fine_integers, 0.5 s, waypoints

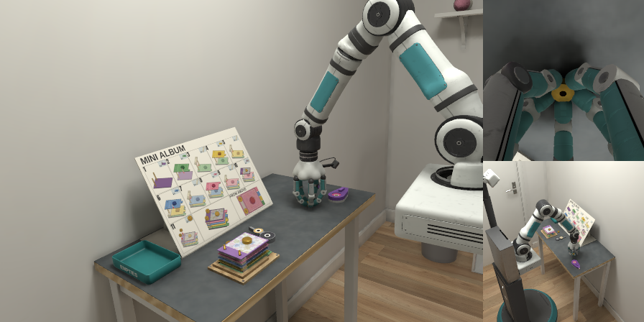R 513 -80 817, 0 0 -100, 3 100 0, 15, tips 0 -16 146, 15 -4 146, 9 12 147, -9 12 146, -16 -5 147. Base. Camera -28 1002 1339, 58 -76 -29, -81 -58 -7
51297,-7992,81723,-540,-31392,-75,1527,0,-1618,14633,1526,-442,14637,940,1214,14673,-917,1234,14632,-1573,-520,14720,0,0,0

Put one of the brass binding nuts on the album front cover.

51539,-4584,88399,1990,-32233,191,49,0,-710,14137,142,-141,13851,-6,48,13880,-62,132,13864,-85,-36,13917,2,0,0
